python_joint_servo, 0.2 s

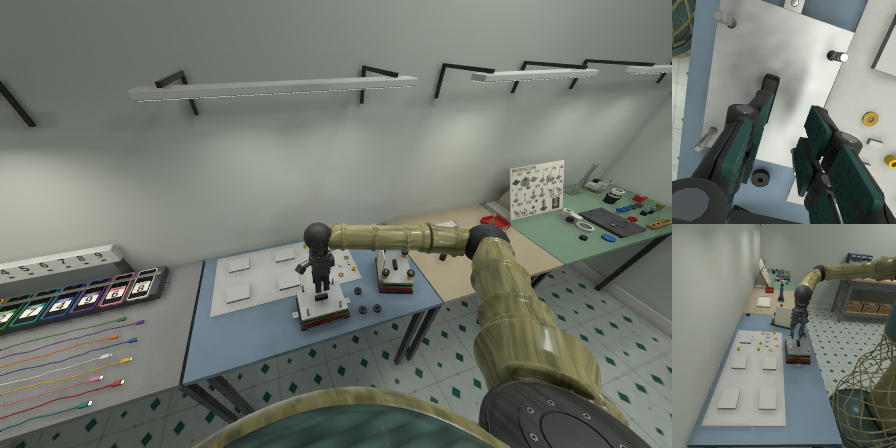R joints 68 47 98 118 73 90 -18, 621 -134 138, 0 0 -100, 100 -2 0, 31. Torso joints 720. Base. Camera 130 -28 829, 73 -25 -64, -32 -95 0
arm.servo_j([1.184, 0.816, 1.719, 2.063, 1.275, 1.570, -0.319])
arm.gripper.move(0.031)
torso.move(0.720)
base.move(0.000, 0.000, 0.000)

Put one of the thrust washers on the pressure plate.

arm.servo_j([1.200, 0.812, 1.732, 1.959, 1.297, 1.561, -0.419])
torso.move(0.719)
